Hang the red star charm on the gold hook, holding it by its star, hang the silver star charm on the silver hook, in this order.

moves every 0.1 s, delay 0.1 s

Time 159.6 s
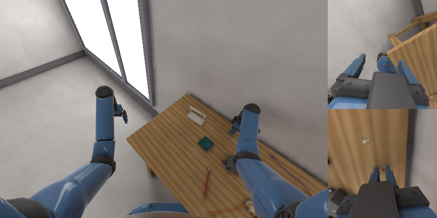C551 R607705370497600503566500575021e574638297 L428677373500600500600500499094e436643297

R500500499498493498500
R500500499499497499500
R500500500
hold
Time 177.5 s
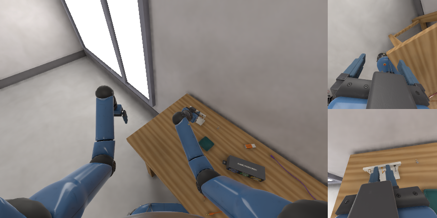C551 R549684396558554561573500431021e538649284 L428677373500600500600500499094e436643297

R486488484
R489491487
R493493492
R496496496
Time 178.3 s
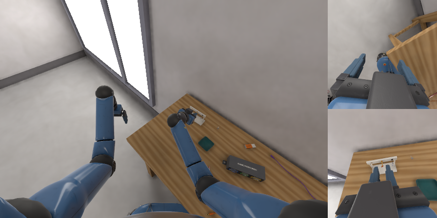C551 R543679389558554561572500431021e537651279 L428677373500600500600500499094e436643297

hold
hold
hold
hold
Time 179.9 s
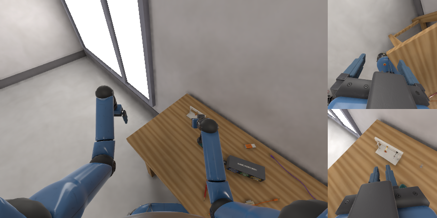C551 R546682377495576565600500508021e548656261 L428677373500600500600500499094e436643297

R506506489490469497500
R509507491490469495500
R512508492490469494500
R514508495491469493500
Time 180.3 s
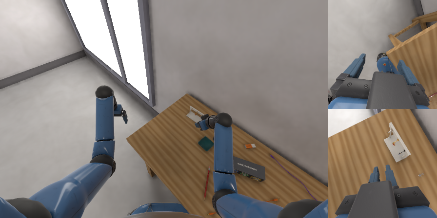C551 R549685372474586544585499552021e552655268 L428677373500600500600500499094e436643297

R516508497492469493500
R519508500492469492500
R522509502493469490500
R524510504495469489500
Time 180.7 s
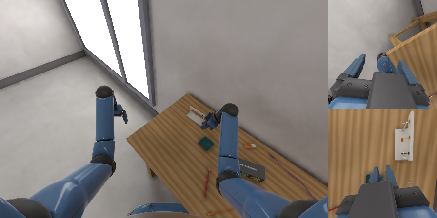C551 R557689372468593519551500586021e557650282 L428677373500600500600500499094e436643297

R526511505497469489500
R528511507498470489500
R529511508499470489500
R529511508500469489500
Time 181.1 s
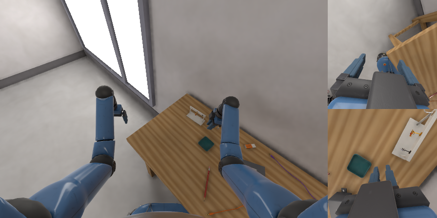C551 R568694374479598502507500600021e561643294 L428677373500600500600500499094e436643297

R529511508501470489500
R527510507503473490500
R524509506503476492500
R518511505503481494500
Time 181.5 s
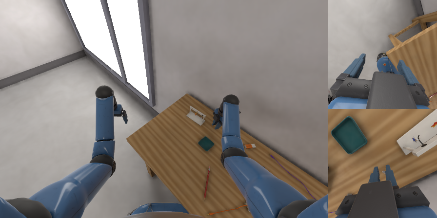C551 R581699377494600498464500593021e563638301 L428677373500600500600500499094e436643297

R513512503503487495500
R507512501502493497500
R502510501
R500506500
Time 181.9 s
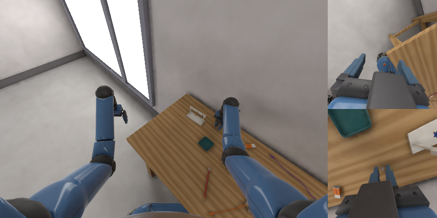C551 R585704379500600500449500586021e564638302 L428677373500600500600500499094e436643297

hold
hold
hold
R499501500
R499503500500499500500
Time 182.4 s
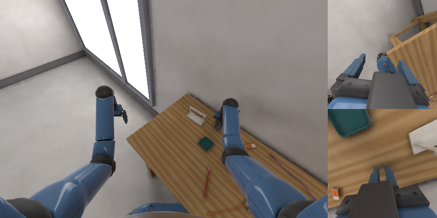C551 R585705379500600500449500586021e564638302 L428677373500600500600500499094e436643297

R500504500500498500500
R500504499
R500503499500499500500
R500503500
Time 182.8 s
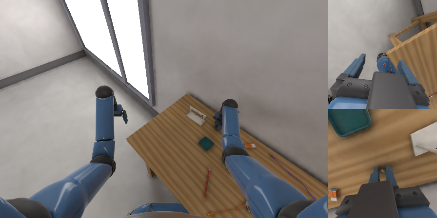C551 R585707378500600500447500585021e564637302 L428677373500600500600500499094e436643297

R500503500
R500503500
R500503500
R500503500
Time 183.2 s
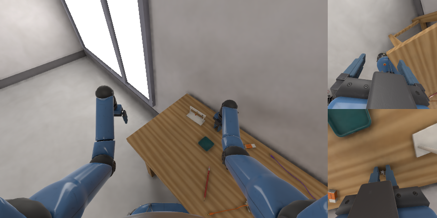C551 R585709379500600500447500585021e564637302 L428677373500600500600500499094e436643297

R500505500
R500500500
hold
hold
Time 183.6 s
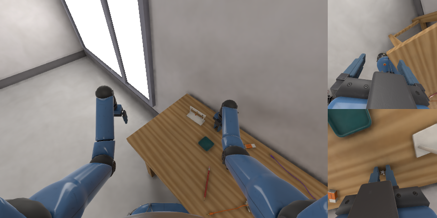C551 R585709379500600500447500585021e564637303 L428677373500600500600500499094e436643297

hold
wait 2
R500500500500500500491
hold
hold
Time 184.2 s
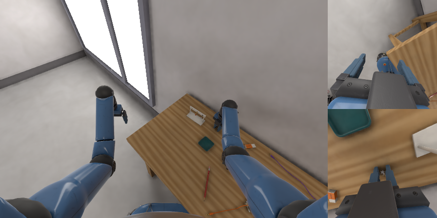C551 R585709379500600500447500585021e564637302 L428677373500600500600500499094e436643297

hold
hold
hold
R500499500
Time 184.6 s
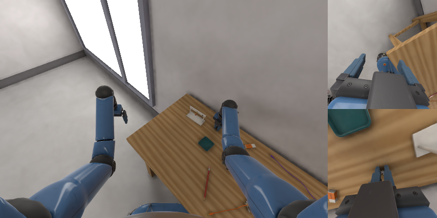C551 R585709379500600500447500585013e564637302 L428677373500600500600500499094e436643297

R500497500
R500494500
R500491499499500502500
R500488500498500504500
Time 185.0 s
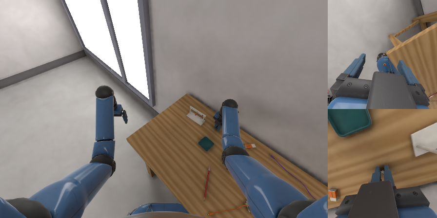C551 R585707378500600500447500585013e564637302 L428677373500600500600500499094e436643297

R500487500497500504500
R500489500497500503500
R500492500498500503500
R501494500
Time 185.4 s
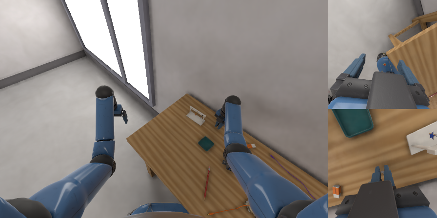C551 R585702379494600496447500585013e566635304 L428677373500600500600500499094e436643297

R501497499499500501500
hold
hold
R498498501500504500500
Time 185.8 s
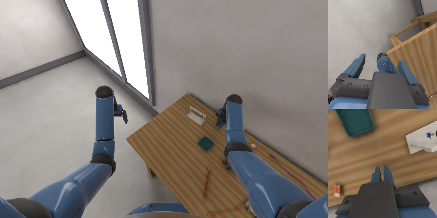C551 R585701378493600495447500585013e566634305 L428677373500600500600500499094e436643297

R497495501500509500500
R496491502500515500500
R495487503500521500500
R493483504500527501500
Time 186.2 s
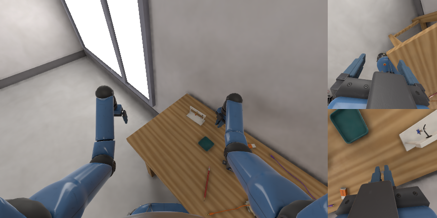C551 R584698379492600497462500593013e566635305 L428677373500600500600500499094e436643297

R493481505500531501500
R493481506500532501500
R493481506500533501500
R492482505500533501500
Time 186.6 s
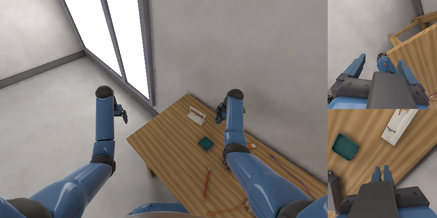C551 R581690382490600501508500600013e565635304 L428677373500600500600500499094e436643297

R492484506500533501500
R491486506500533501500
R489488507500533501500
R488491507500533501500
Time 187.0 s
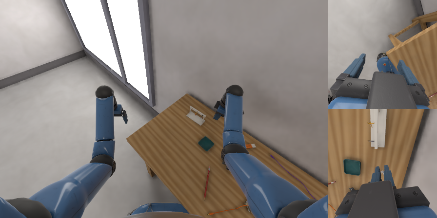C551 R577683384491599506556500583013e563636304 L428677373500600500600500499094e436643297

R488492507501533501500
R487494507501532500500
R486495508501532500500
R485497508501533501500
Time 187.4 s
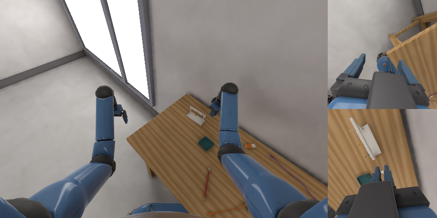C551 R571680388495599511589500546013e560637304 L428677373500600500600500499094e436643297

R485498508501533501500
R483499508501533500500
R483499507500533500500
R483499507501533500500
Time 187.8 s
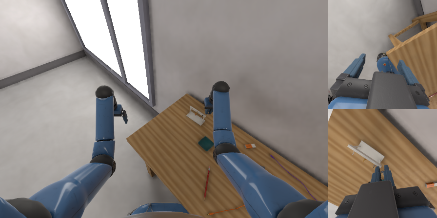C551 R564680391501599514600500498013e556636305 L428677373500600500600500499094e436643297

R483499507501533500500
R483499506502533499500
R482499507505531498500
R478499507512525493500
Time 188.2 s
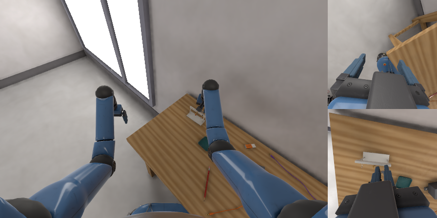C551 R557679395509599514587499450013e551635307 L428677373500600500600500499094e436643297

R476498508518518487500
R477498507522509482500
R478498506523503479500
R480499505522500480500
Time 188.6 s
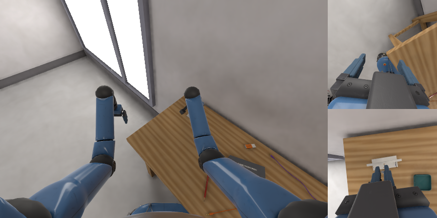C551 R547679398534587536573500432013e541640301 L428677373500600500600500499094e436643297

R483500505520499482500
R486501505517500485500
R489501504513500488500
R492501502509499492500
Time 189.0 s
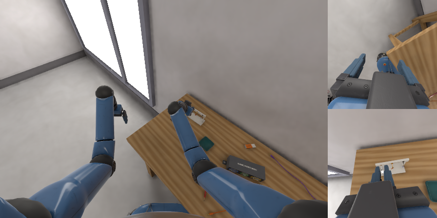C551 R540679401553562557573500432013e534645292 L428677373500600500600500499094e436643297

R494500501506499495500
R497499500
hold
hold
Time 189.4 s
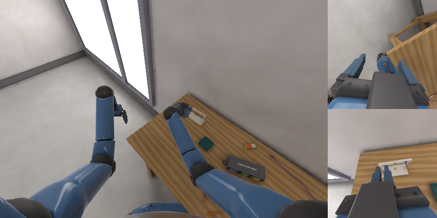C551 R538679401557554562574500432013e533645290 L428677373500600500600500499094e436643297

hold
R501501500
R502503501
R504506501
R505507502
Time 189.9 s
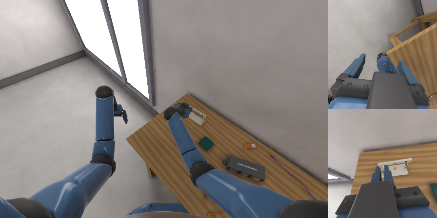C551 R538680401557555562574500432013e533645290 L428677373500600500600500499094e436643297

R505509502
R505509502
R504507503
R503504504
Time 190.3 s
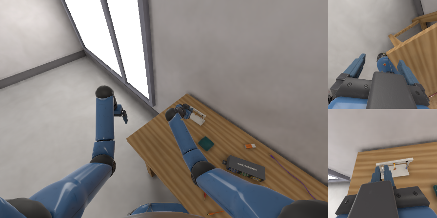C551 R541684402557555562574500432013e533645291 L428677373500600500600500499094e436643297

R502501504
R501501502
R500500501
hold
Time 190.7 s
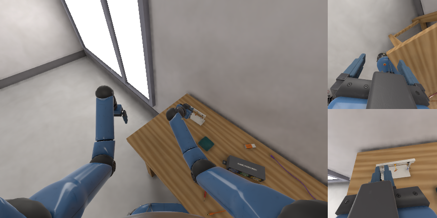C551 R541685403557555562574500432013e534644292 L428677373500600500600500499094e436643297

hold
hold
R501499502
R502500503
R502500504
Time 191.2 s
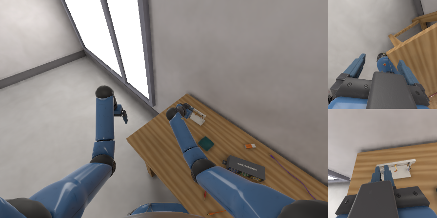C551 R542685404557555562574500432013e534644292 L428677373500600500600500499094e436643297

R502500504
hold
R501500502
R501501502
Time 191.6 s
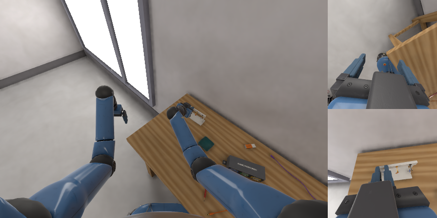C551 R542685406557555562574500432013e533643294 L428677373500600500600500499094e436643297

R501501501
R501501501
R501501501
R501501501
